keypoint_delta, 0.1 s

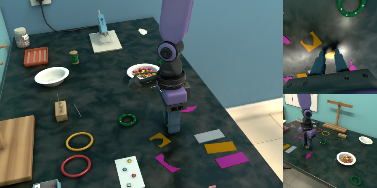R 45 550 695, -1 100 0, -23 0 97, 28. Camera 563, -3 55 84, 100 6 0

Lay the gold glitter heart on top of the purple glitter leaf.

R500492500499501504501501496
